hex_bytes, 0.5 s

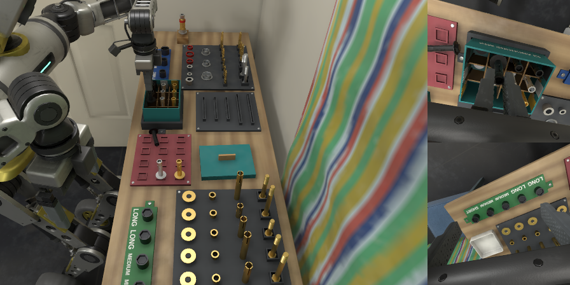R -221 507 352, 0 100 0, 17 0 99, 110. L -178 653 865, 0 100 0, -5 0 100, 13. Base. Camera 777, 3 72 69, 100 -4 0

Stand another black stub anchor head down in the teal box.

8008008008008008000008037FDA2D800800800ED2800800800
